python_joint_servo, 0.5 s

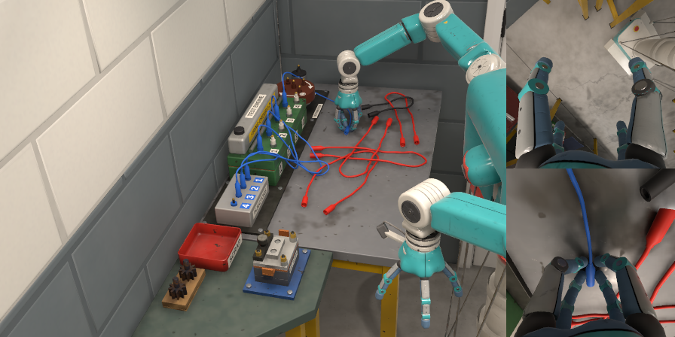R joints 52 96 -75 89 106 -62 -118, 384 -585 813, 1 6 -100, -48 88 5, 19, tips 0 -15 123, 16 0 123, 0 17 124, -17 0 124. L joints 120 97 -110 132 -71 78 -39, 328 346 984, 0 -1 -100, -1 -100 1, 126, tips 0 73 123, 73 0 123, 0 -73 123, -73 0 123. Torso joints 387. Base. Camera 528 1243 1881, 8 -83 -55, -100 -4 -9
right.servo_j([0.904, 1.683, -1.303, 1.552, 1.846, -1.087, -2.054])
right.gripper.move(0.019)
right.move_thumb(0.000, -0.015, 0.123)
right.move_index(0.016, 0.000, 0.123)
right.move_middle(0.000, 0.017, 0.124)
right.move_ring(-0.017, 0.000, 0.124)
left.servo_j([2.092, 1.690, -1.926, 2.309, -1.242, 1.361, -0.676])
left.gripper.move(0.126)
left.move_thumb(0.000, 0.073, 0.123)
left.move_index(0.073, 0.000, 0.123)
left.move_middle(0.000, -0.073, 0.123)
left.move_ring(-0.073, 0.000, 0.123)
torso.move(0.387)
base.move(0.000, 0.000, 0.000)

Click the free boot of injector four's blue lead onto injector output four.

right.servo_j([0.903, 1.681, -1.304, 1.550, 1.848, -1.085, -2.055])
right.gripper.move(0.000)
right.move_thumb(0.000, -0.003, 0.119)
right.move_index(-0.001, 0.000, 0.117)
right.move_middle(0.000, 0.003, 0.117)
right.move_ring(-0.003, 0.000, 0.117)
